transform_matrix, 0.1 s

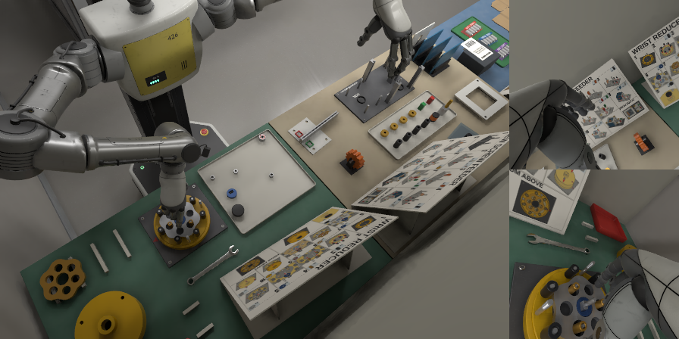R 520 -205 82, -4 -7 -100, 80 -60 1, 55, tips 11 3 134, 16 100 135, 6 47 84, -11 43 71. L 592 382 404, 0 0 -100, -100 0 0, 104, tips 9 10 133, 25 -112 135, 7 -113 135, -11 -113 131. Base. Camera 915 -279 1025, -35 31 -88, 60 80 4
right matrix: 0.600 0.799 -0.038 0.520 0.796 -0.601 -0.068 -0.205 -0.077 0.010 -0.997 0.082; gripper: 0.055; thumb: 0.011 0.003 0.134; index: 0.016 0.100 0.135; middle: 0.006 0.047 0.084; ring: -0.011 0.043 0.071
left matrix: 0.000 -1.000 -0.003 0.592 -1.000 0.000 -0.001 0.382 0.001 0.003 -1.000 0.404; gripper: 0.104; thumb: 0.009 0.010 0.133; index: 0.025 -0.112 0.135; middle: 0.007 -0.113 0.135; ring: -0.011 -0.113 0.131
base: 0.000 0.000 0.000

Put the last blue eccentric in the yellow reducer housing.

right matrix: 0.657 0.753 -0.043 0.521 0.750 -0.658 -0.066 -0.195 -0.078 0.011 -0.997 0.110; gripper: 0.048; thumb: 0.012 0.009 0.134; index: 0.016 0.096 0.135; middle: 0.006 0.047 0.081; ring: -0.011 0.044 0.071
left matrix: 0.000 -1.000 -0.002 0.590 -1.000 0.000 0.001 0.382 -0.001 0.002 -1.000 0.405
